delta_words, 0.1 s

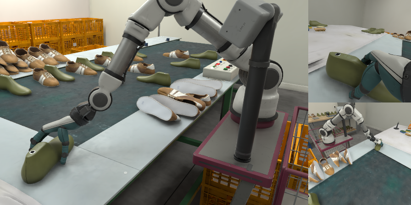R -305 457 696, -18 88 -44, -98 -12 15, 83, tips 16 -2 124, 21 96 125, 4 96 125, -13 97 121. Camera 477, 1 36 93, 100 -4 0

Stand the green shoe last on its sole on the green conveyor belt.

R right 0 tipaway 0 close 11t499506500i500494500m500495500r500494500
